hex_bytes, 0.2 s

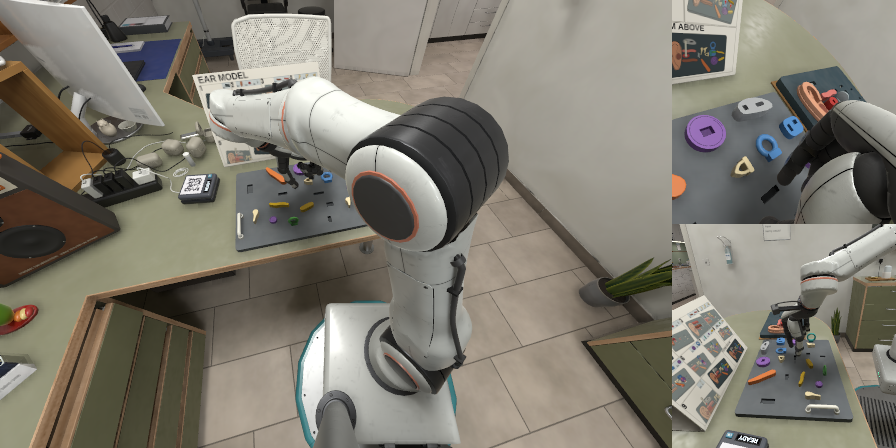R -103 508 517, 3 100 -4, 77 0 63, 22, tips 21 36 176, 22 97 178, 9 62 105, -14 57 94, -30 55 84. Camera 602, 0 83 56, 100 0 0

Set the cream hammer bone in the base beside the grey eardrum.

86E5A08017BB83A9ACD5F800800800800800800800800800800800800800800800
